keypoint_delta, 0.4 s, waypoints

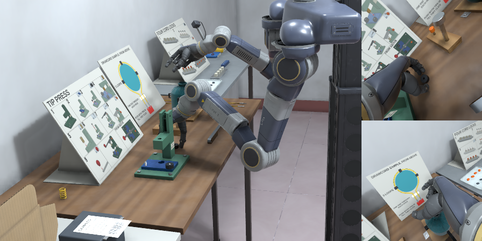R -68 504 2073, -74 62 -27, -35 0 94, 48, tips 15 4 124, 15 90 125, 7 44 74, -10 40 66, -22 39 59. L -64 696 1739, 0 100 -1, 86 0 -51, 36, tips 15 -21 125, 23 -73 126, 7 -71 126, -10 -40 66, -22 -39 59. Base. Camera 714, -2 33 94, 100 6 0

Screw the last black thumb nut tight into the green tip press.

R500500500498500504501500496t500499500i500500500m500500499r500500500l501500500 L500504501486500507512500492t500493500i500509500m500510500r500500500l501500500 B500500500
